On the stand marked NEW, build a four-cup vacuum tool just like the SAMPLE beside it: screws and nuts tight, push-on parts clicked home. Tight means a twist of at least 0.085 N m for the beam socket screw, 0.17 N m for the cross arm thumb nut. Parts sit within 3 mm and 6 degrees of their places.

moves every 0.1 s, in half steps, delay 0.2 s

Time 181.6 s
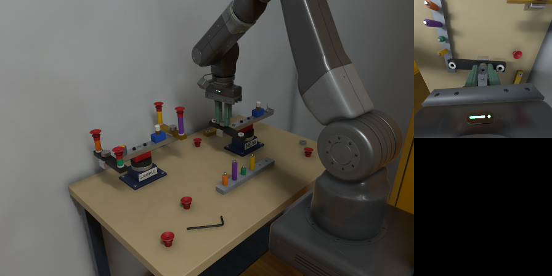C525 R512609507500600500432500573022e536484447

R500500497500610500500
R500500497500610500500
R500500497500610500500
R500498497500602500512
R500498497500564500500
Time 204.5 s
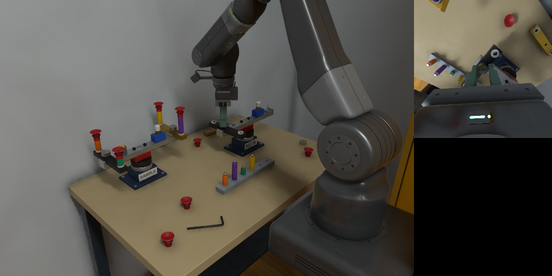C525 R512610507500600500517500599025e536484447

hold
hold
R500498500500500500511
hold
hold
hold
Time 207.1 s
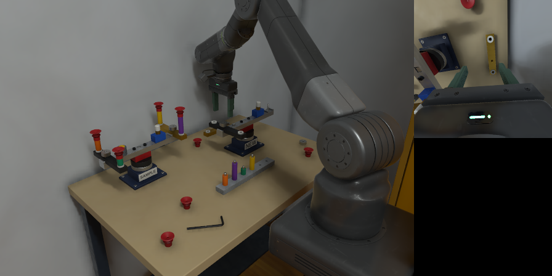C525 R514621556500600499437500578073e533513479

R500502497500500500500
R500498497
hold
R499506498
R497520500
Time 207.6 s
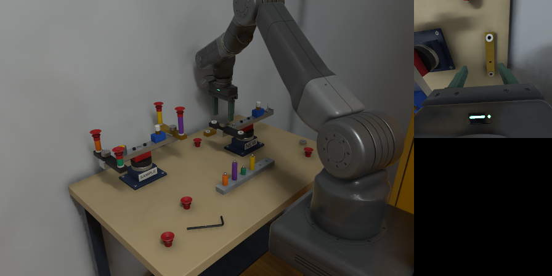C525 R514625557500600500435500576073e532516481

R497538500
R499550498
R500550497500498500500
R500536497
R500520497
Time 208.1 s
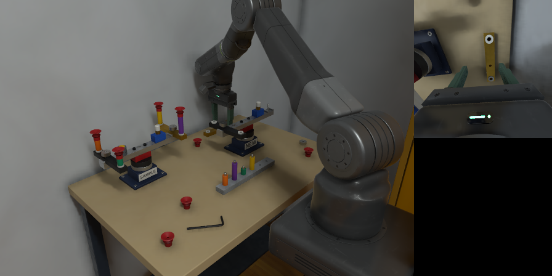C525 R514633558500600500435500576073e531521484

R500508497
hold
hold
R499498498500500500460
R499498498500500500460
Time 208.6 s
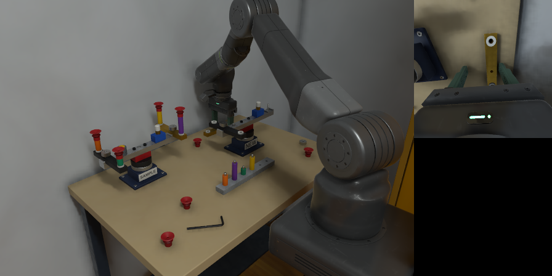C525 R514639557500600500434500576073e530524485

R500500497500500500460
hold
hold
R500498497500500500460
R500498497500500500467
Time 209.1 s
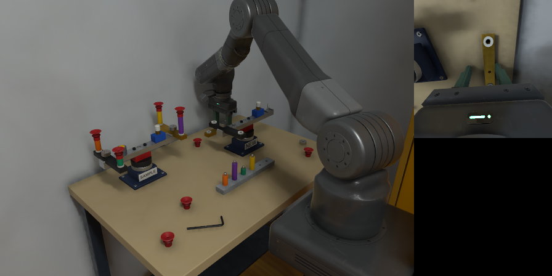C525 R513639557500600500434500576043e530524485

hold
hold
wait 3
R499472498501502502500
R499448498501506502500
R500440497500516500500
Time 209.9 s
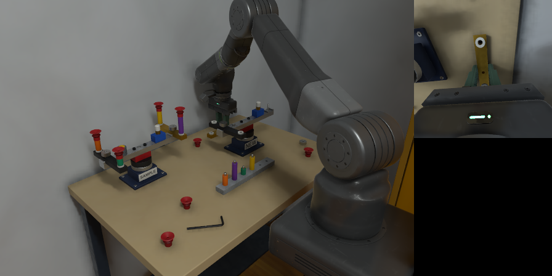C525 R514639557500600500434500576024e530524485

R503448498499528498500
R504450499500536500500
R509450496500536500500
R515452494500536500500
R520454493502536499500
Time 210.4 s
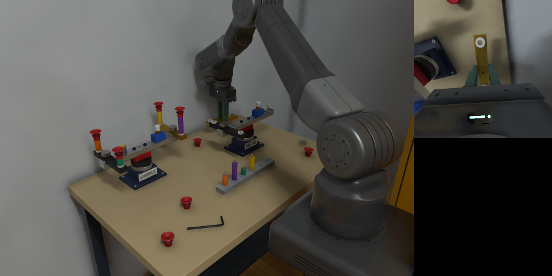C525 R514626558500600500450500587024e532517482

R526458491500536500500
R530462490500536500500
R534466489500536500500
R537468490500536500500
R539472489500536500500
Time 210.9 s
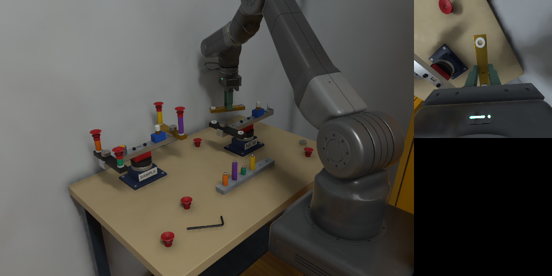C525 R520615556500600500482500598024e537509478

R539474489500536500500
R540476487500536500500
R543478488500536500500
R545480487500536500500
R543480488500536500500
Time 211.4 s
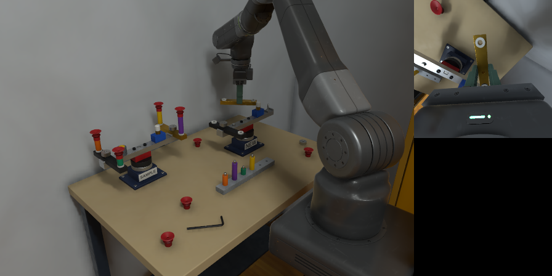C525 R530608554500600500517500599024e543502474

R543480488500536497500
R543482488500536497500
R542482486500534500500
R545482487500534500500
R545482487500536500500
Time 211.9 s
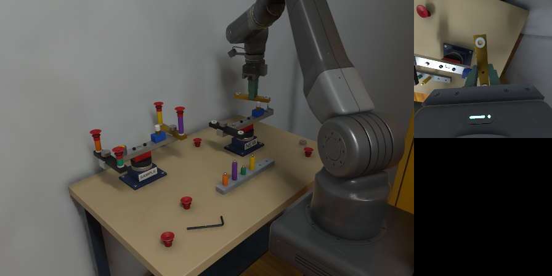C525 R542603551500600500549500587024e550497471

R540488487500534500500
R527508493500522500500
R511524494500510500500
R502520496500504500500
R500504497
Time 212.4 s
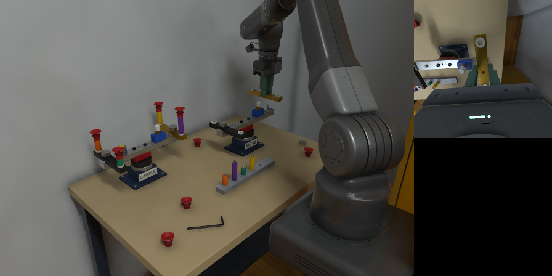C525 R553601548500600500572500569024e555494470

hold
hold
R500498497
R500502497504500502500
R500506497506500505500
R502508496505500504500
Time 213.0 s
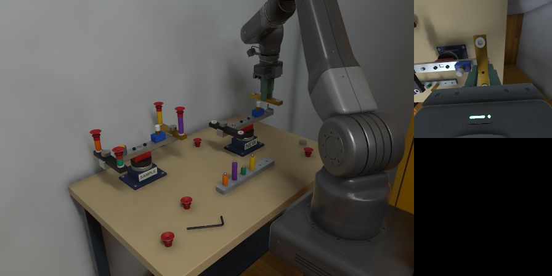C525 R553604548500600500573500568024e555495470

R502508496
R499508498
R499510498501500502500
R500510497
R500508497
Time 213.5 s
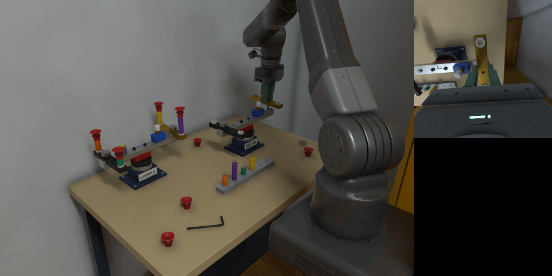C525 R554607548498600503573500568024e556495471

R500508497
R499510496
R499508496
R500508497
R500508497
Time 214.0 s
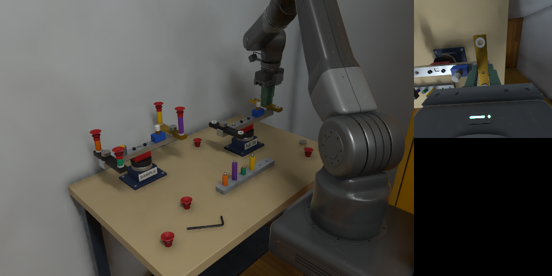C525 R554610548497600503573500568024e555496472

R500510497
R500508497
R500504497
hold
hold
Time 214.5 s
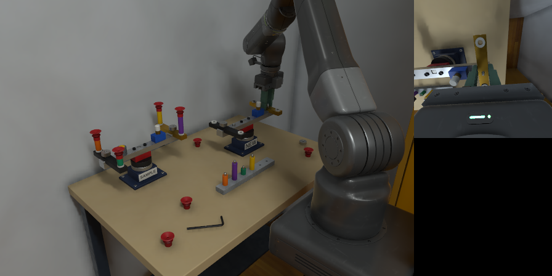C525 R554613548497600503573500568024e555497473

R500498497
hold
hold
hold
R500498497500500500512
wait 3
R499496498
R500480497500498500500
R504462495502494499500
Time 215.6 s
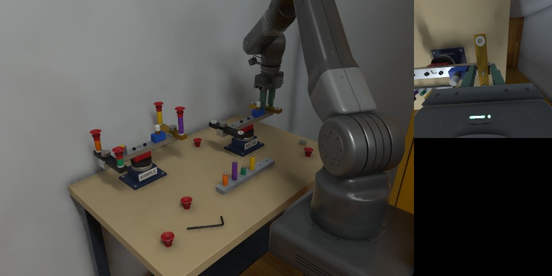C525 R554613548497600503574500568036e555497473

R510462490502482499500
R515472486500470500500
R520482483499464498500
R524484482499462498504
R526486481500462500500
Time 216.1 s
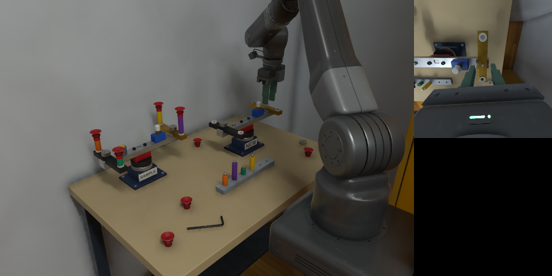C525 R555606547497600503564500577036e557493470

R526488478500462500500
R525490479500462500500
R526490481499462498500
R526490481499462498500
R525490479500462500500
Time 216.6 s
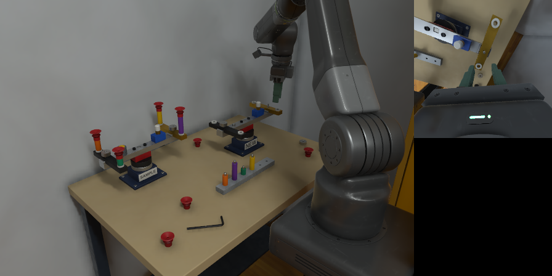C525 R562603542497600502533500594040e560490466

R526488478500462500500
R526490478500462497500
R526492481500462497500
R526492481500462500500
R527492480500462500500
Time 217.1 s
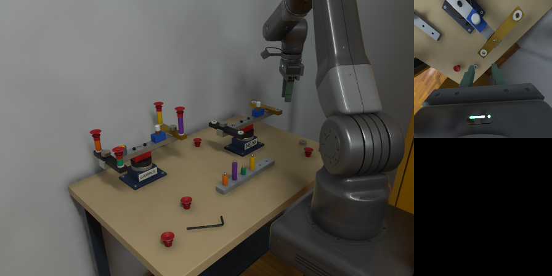C525 R569601537498600500497500600040e564487463

R527494480500464500500
R526498478499464498500
R526502478500462497500
R526506481502462499500
R524510482500462500500
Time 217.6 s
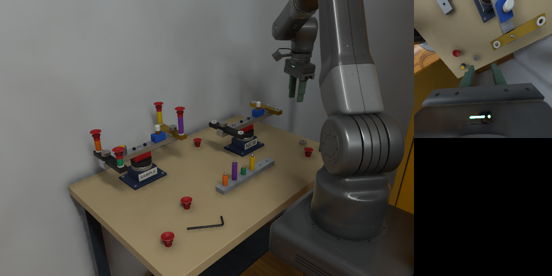C525 R577600533498600499462500593040e567485460

R521516485500462500500
R519520486502462499500
R513524488502462499500
R508526491500462500500
R505530494500464500500
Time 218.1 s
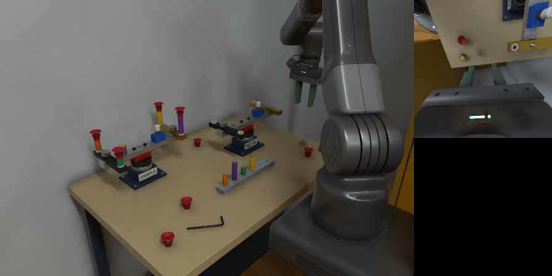C525 R583603529499600500432499573040e570484460

R504530495502464499500
R502530496502462499500
R500530497502462499500
R499530498502462499500
R499530498500462500500
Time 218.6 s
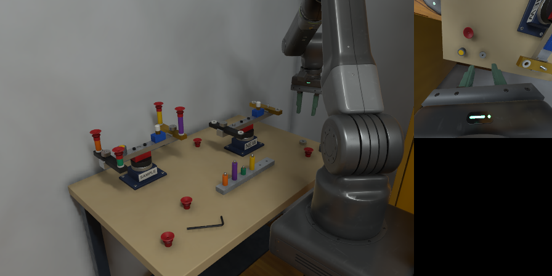C525 R584612528499600500411500545040e570487464

R500530497500464500500
R500530497502466499500
R500534497502474499500
R499536498500484500500
R499524498500492500500
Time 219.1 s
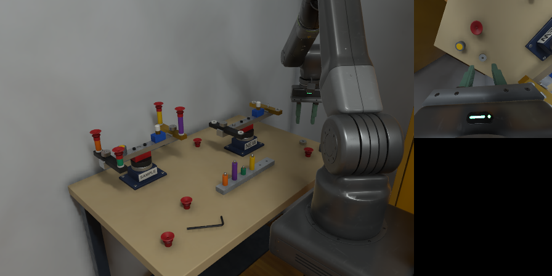C525 R584620528500600500401500511040e570491469

hold
hold
R500498497
R500500497
R502512499
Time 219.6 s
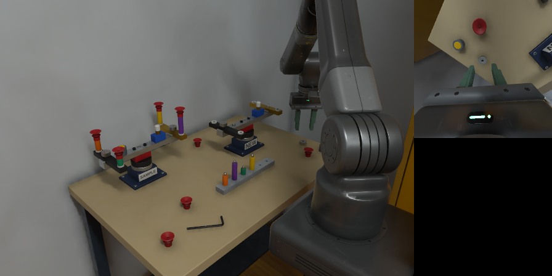C525 R584626528500600500400500503040e570494472

R503528498
R503546498
R502554499
R499546498
R499530498
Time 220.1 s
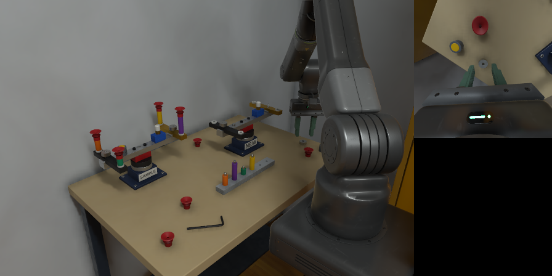C525 R585633528500600500400500504040e570498476

R500514497
hold
hold
R499498498500500500461
hold
hold
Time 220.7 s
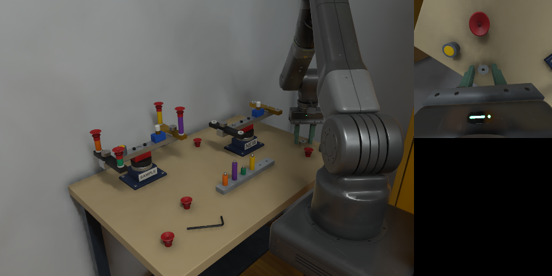C525 R585639528500600500400500504040e570502480

hold
hold
hold
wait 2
R500474497
R500448497500496500500
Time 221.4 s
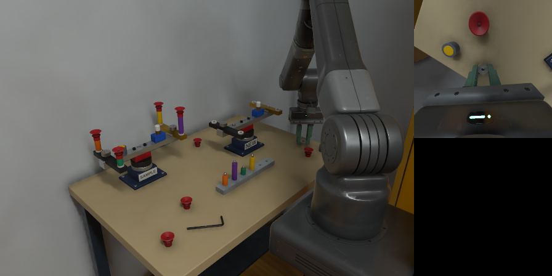C525 R585639528500600500400500504023e570503480

R499440496500482500500
R499444498500470500500
R494446502500464500500
R491446504500462500500
R485448506500462500500
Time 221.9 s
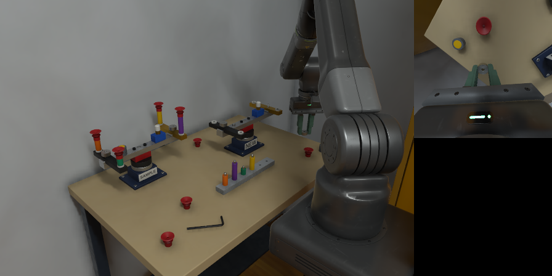C525 R585628528500600500400500491023e570496474

R480452510500462500500
R474456515500464500500
R469458518500464500500
R465464521500462500500
R464468522500462500500
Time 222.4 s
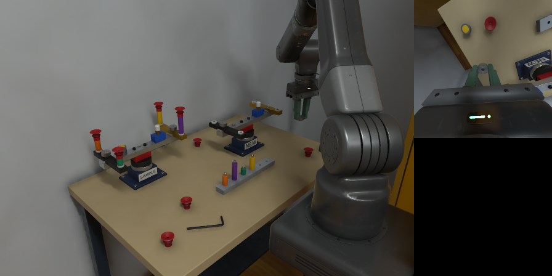C525 R580615531500600500410500457023e568490467

R461472521500464500500
R459474523500464500500
R461476524501462502500
R461476524501462502500
R459478523500464500500
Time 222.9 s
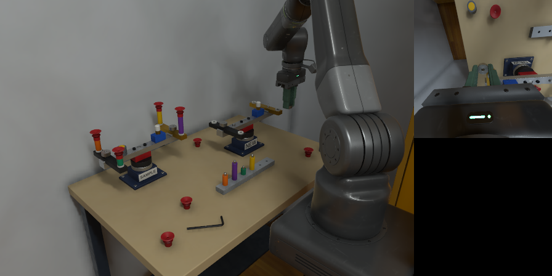C525 R570607537500600500430500429023e563489466

R458478524500464500500
R458480524500464500500
R461484521501466502500
R474504515501476502500
R488522507500488500500
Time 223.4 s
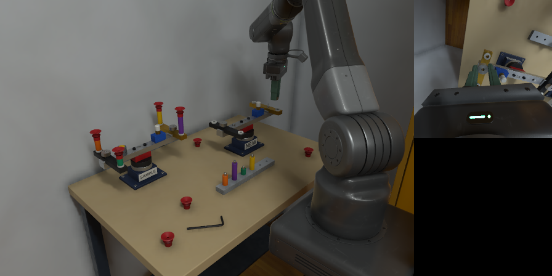C525 R559601544500600500459500409023e558491467

R496520501
hold
hold
hold
hold
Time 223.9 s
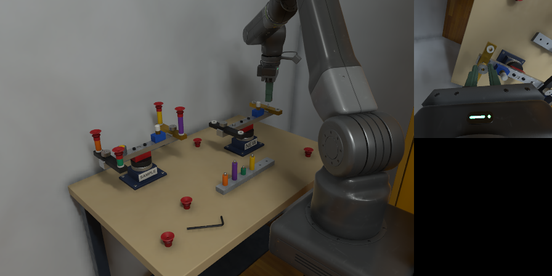C525 R555604547500600500470500405023e556494470

R499502498502498499500
R499508498
R498510497
R499510498
R500510497
R500510497
